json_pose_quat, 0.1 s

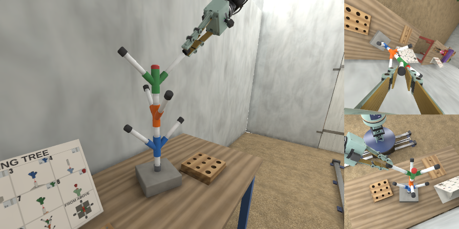R 953 -121 631, 27 67 -69, -25 74 63, 28. Camera 511 494 534, 63 -73 -27, -75 -66 1
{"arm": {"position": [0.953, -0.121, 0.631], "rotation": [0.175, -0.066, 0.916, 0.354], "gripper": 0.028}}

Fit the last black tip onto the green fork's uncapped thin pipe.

{"arm": {"position": [0.955, -0.115, 0.624], "gripper": 0.000}}
